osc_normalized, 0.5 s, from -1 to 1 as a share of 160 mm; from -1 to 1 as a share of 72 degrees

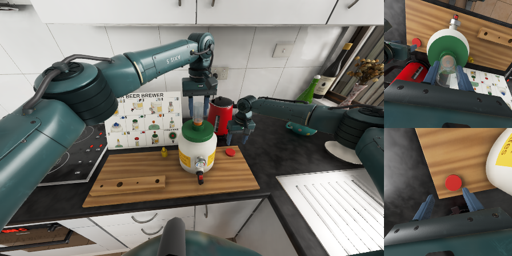R 555 -281 90, 1 0 -100, 1 100 0, 69. L 526 -79 291, 0 0 -100, 0 100 0, 41. Base. Camera 115 -9 535, 79 -9 -61, -11 -99 0

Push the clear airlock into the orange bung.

[0.000, 0.000, 0.000, 0.000, 0.000, 0.000, -0.25, -0.001, 0.001, -0.034, 0.004, -0.005, 0.001, 0.51, 0.000, 0.000, 0.000]
